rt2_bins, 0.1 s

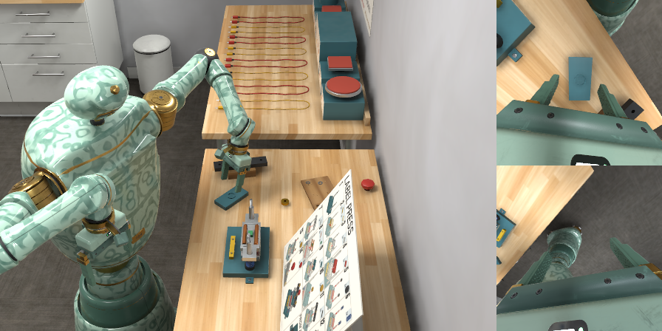R 359 -278 1143, 0 0 -100, 0 -100 0, 110. L 237 368 880, -9 -22 -97, -93 38 0, 74. Base. Camera 1171 -887 2147, -45 65 -61, 84 55 -3

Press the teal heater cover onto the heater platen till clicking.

0 128 128 128 128 128 128 0 127 129 125 128 128 137 84 128 128 128
